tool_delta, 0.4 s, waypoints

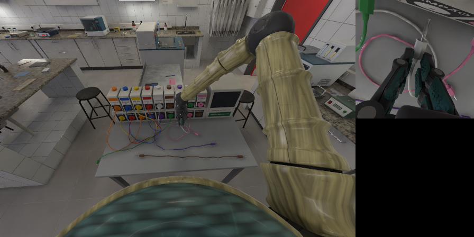R 26 702 607, 0 100 3, 100 0 6, 15. Camera 778, 0 74 67, 100 0 0

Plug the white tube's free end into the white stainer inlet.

R509498501500501501485
